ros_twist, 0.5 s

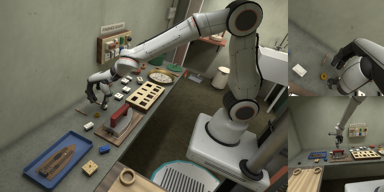R 669 169 105, -1 0 -100, 100 -4 -1, 40, tips 21 36 176, 33 97 178, 9 97 178, -14 57 92, -31 55 84. Camera 256 733 642, 26 -79 -56, -89 -41 17

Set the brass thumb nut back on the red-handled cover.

twist: {linear: {x: 0.004, y: 0.001, z: -0.104}, angular: {x: 0.00, y: 0.00, z: 0.00}}
gripper: {position: 0.040}
thumb: {thumb_x: 0.000, thumb_y: 0.000, thumb_z: 0.000}
index: {index_x: 0.000, index_y: 0.000, index_z: 0.000}
middle: {middle_x: 0.000, middle_y: 0.000, middle_z: 0.000}
ring: {ring_x: 0.000, ring_y: 0.000, ring_z: 0.003}
little: {little_x: 0.000, little_y: 0.000, little_z: 0.000}
